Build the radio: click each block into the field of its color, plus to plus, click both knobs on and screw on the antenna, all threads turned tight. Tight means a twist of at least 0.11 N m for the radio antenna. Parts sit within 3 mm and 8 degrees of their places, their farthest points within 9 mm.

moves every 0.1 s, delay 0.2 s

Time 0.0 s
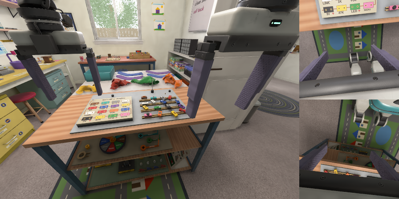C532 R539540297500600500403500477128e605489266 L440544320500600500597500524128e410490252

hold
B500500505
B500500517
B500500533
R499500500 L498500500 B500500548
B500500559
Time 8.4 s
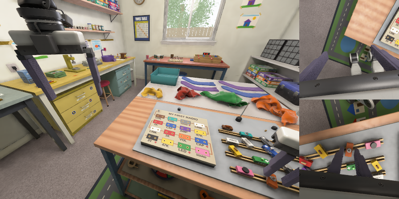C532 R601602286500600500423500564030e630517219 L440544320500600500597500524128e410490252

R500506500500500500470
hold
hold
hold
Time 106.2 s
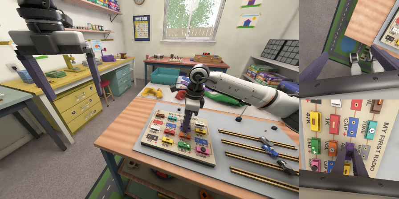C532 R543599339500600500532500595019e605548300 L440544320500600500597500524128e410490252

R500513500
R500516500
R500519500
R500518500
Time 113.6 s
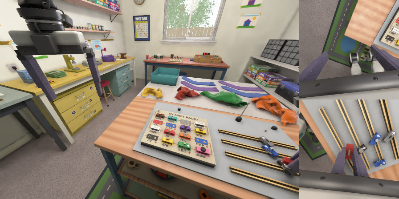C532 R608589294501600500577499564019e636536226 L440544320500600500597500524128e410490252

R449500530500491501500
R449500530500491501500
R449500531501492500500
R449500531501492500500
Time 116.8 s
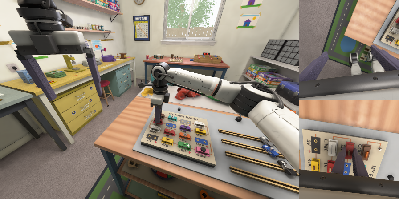C532 R510600350500600500532500595019e575543313 L440544320500600500597500524128e409490253

R500520500
R500520500
hold
R500517500
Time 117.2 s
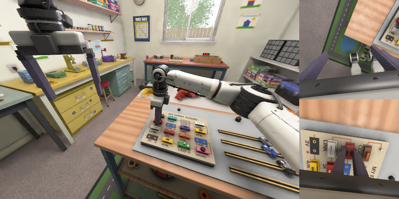C532 R510601350500600501532499595019e575544314 L440544320500600501597500524128e409490253

R500516500
R500512500
R500508500
R500507500
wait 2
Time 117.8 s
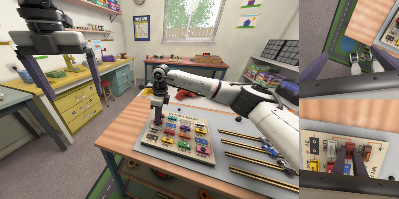C532 R510601350500600501532499595019e575544313 L440544320500600500597500524128e409490253

R500504500
R500502500
R500500500
R500499500
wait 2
R500499500500500500510
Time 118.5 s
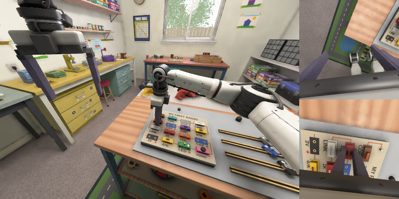C533 R510601350500600500532500595019e575544313 L440544320500600500597500524128e409490252

hold
hold
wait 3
R500498500
R500492500
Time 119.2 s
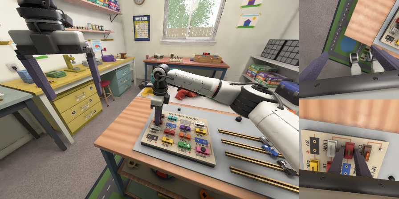C532 R510601350500600500532500595029e575544313 L440544320500600500597500524128e409490252

R501486499500499500500
R505482497500498500500
R515484493500493500500
R528491486500487500500
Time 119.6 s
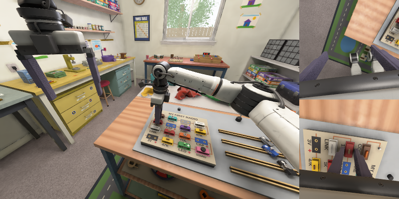C532 R511596349500600500531500595029e576541313 L440544320500600500597500524128e409490252

R539498481500482500500
R547500477499478500500
R552500475499476499500
R553501474499475499500
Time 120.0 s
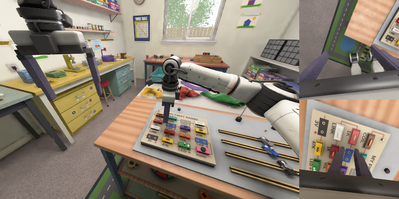C532 R524593343500600501509499600029e592542307 L440544320500600500597500524128e409490252

R553501474499475500500
R553500474499475500500
R553500474499476500500
R553501474499476499500
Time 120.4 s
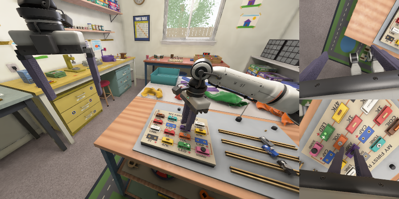C533 R548593332499600501472499596029e614543293 L440544320500600500597500524128e409490252

R553500474499475499500
R552500474499475500500
R552500474499475500500
R552501475500475499500
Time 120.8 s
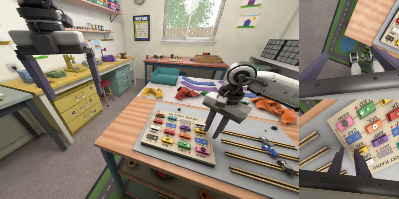C532 R571593321500600501438499579029e629544271 L440544320500600500597500524128e409490252

R553500475500475499500
R553500474499475499500e511500448
R552501474499476499500e506502448
R552503475500476500500e502503451
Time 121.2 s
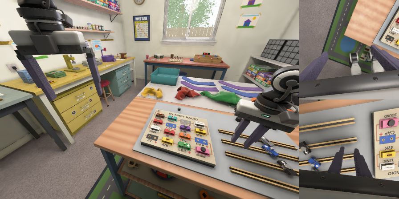C532 R595593310500600501414499550029e637543246 L440544320500600500597500524128e409490253

R549505477500476500500
R543507479500479499500
R532506484499484499500
R519503491500491499500
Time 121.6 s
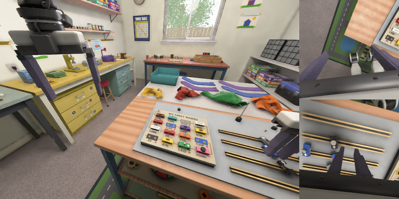C532 R617595299499600501401499517029e637544226 L440544320500600500597500524128e409490253

R509502497500496499500
hold
R500500500
hold
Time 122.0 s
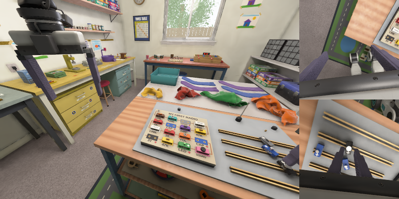C532 R624596296499600500400499505029e636544223 L440544320500600500597500524128e409490253

hold
R500509500500501500500
R500518500
R500519500500501500500
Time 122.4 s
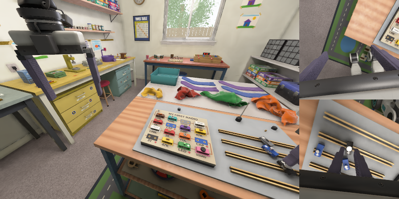C532 R624596296500600500400500505029e636544223 L440544320500600500597500524128e409490252

R499514500
R499509500
R500506500500500500471
hold
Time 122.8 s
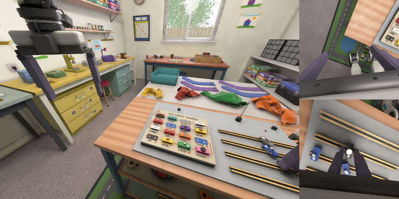C532 R624604296500600500400500506029e636543222 L440544320500600500597500524128e409490252

hold
hold
hold
R500495500e501505501
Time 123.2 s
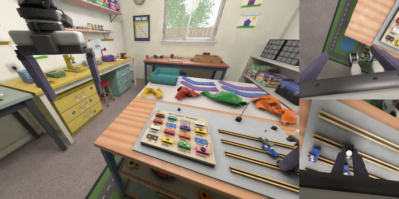C532 R624605295500600500400500506019e636543222 L440544320500600500597500524128e409490252

R499489501e499503502
R496478502500502500500e501501505
R490469502500505500500e502498510 Le500500500
R476469506500511500500e502492516
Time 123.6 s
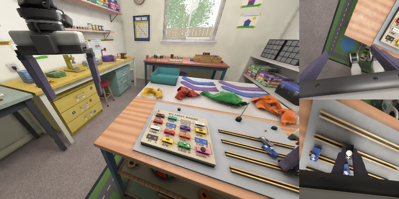C532 R624601296500600500400500507019e636544223 L440544320500600500597500524128e409490252

R460477510499517500500e503490527
R447488513499522500500e503496538
R440496515500525500500
R437499516500527501500
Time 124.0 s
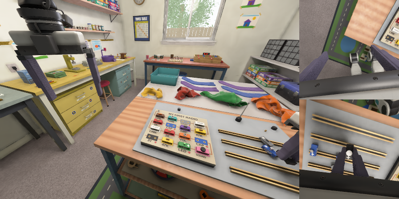C532 R611589299500600500404500527019e637541234 L440544320500600500597500524128e409490253

R437500516500528501500
R437501516500528501500
R437501516500528501500
R437500517500528501500e472503565 Le500500500
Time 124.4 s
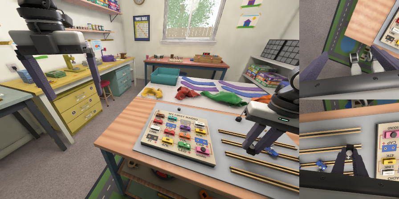C532 R583589306501600500422501563019e634543260 L440544320500600500597500524128e409490252

R437500517501528501500e464500562
R437500517501528501500e459497556
R437500516501528501500
R437500516500527501500e452493545
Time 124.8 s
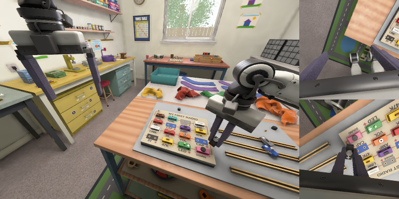C532 R555589312501600500454501589019e618543288 L440544320500600500597500524128e409490252

R436501517500527501500e450484538
R437502517501528500500e448483532
R439504517502528500500e445490527
R445506516501525501500e451496520
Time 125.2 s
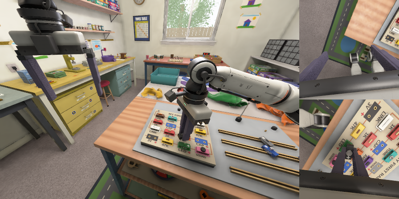C532 R527589319501600499494501600019e594538306 L440544320500600500597500524128e409490252

R453506513501520502500
R470505509501514501500
R485503505501507501500
R495501503501503501500
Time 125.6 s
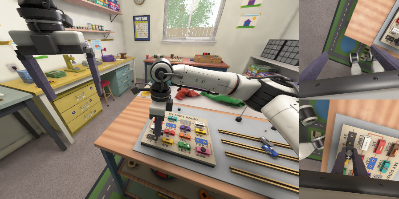C532 R504592324501600500527500596019e576537312 L440544320500600500597500524128e410490252

hold
R500500501
hold
R500501500
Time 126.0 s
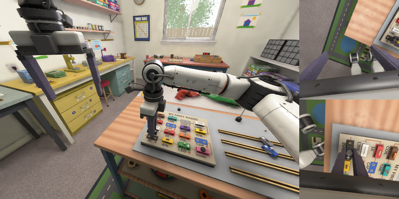C532 R502592325500600500532500595019e575537313 L440544320500600500597500524128e409490252

R500506500
R500510501
R500512501
R500511500
R500508500
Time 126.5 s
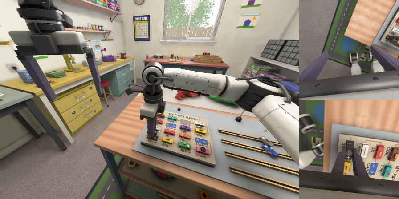C532 R502595325500600500532500595019e575539313 L440544320500600500597500524128e409490252

R500505500
R500504500
R500505500
R500509500
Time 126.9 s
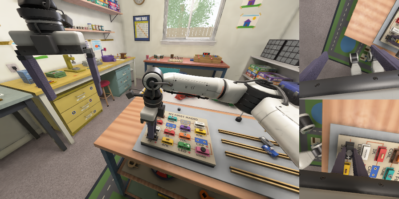C532 R502598325500600500532500595019e575540313 L440544320500600500597500524128e409490252

R500513500
R500517500
R500520500499500500500
R500520500
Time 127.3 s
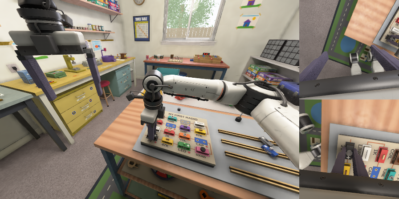C532 R502600326500600501532499595019e575541313 L440544320500600500597500524128e409490253

hold
hold
hold
R500511500
R500507500
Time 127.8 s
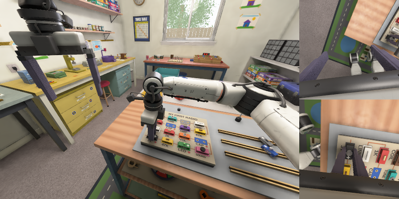C532 R502601326500600501532499595019e575542313 L440544320500600500597500524128e409490253

R500506500
hold
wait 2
R499504500
R499501500
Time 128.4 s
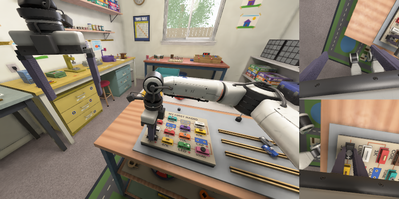C532 R502601326500600501532499595019e576542313 L440544320500600500597500524128e409490253

R499500500
R500499500
hold
hold
R499499500499500500510
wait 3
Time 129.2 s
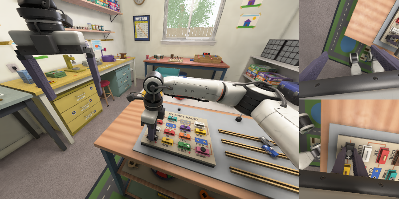C532 R502601325500600500532500595019e576542313 L440544320500600500597500524128e409490252

hold
hold
R501497500
R500492500
R502486500
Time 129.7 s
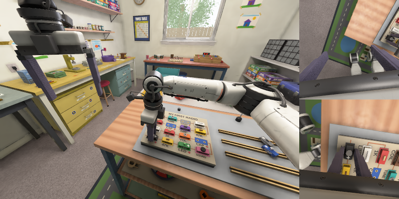C532 R502601325500600500532500595029e575541313 L440544320500600500597500524128e409490252

R506481499500498500500
R517483497500495500500
R532492494500491500500
R547498491500486500500
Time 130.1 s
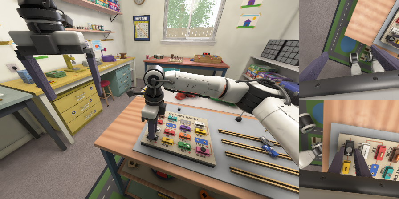C532 R504594325499600500529500596029e579538312 L440544320500600500597500524128e409490252

R556500489500483500500
R560501489500482499500
R562501488499482499500
R562500488499481499500
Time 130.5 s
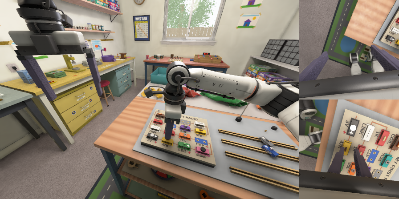C532 R525593321499600501508499600029e600540303 L440544320500600500597500524128e409490252

R562500489499481500500
R562501488499482500500
R562501488500482499500
R561500488500481499500
